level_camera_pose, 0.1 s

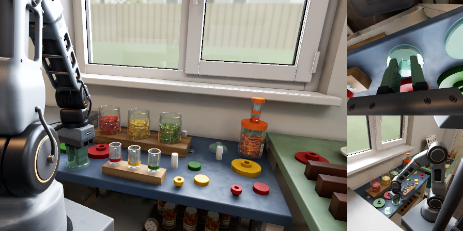R -278 310 588, 0 100 0, -91 0 41, 21. Base. Camera 338, 1 27 96, 100 -5 0
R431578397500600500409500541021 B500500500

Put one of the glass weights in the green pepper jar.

R431575397500600500409500541013
